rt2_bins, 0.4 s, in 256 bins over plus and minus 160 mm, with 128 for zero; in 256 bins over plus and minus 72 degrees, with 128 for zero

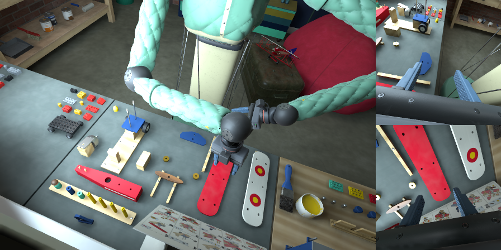R 687 247 186, 5 10 -99, 24 96 11, 60. L 441 219 180, 0 -87 -50, -100 0 0, 68. Base. Camera 1080 187 854, -60 -15 -78, -35 93 9

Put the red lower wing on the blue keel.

0 127 127 53 120 131 140 115 128 127 128 128 128 128 98 128 128 128
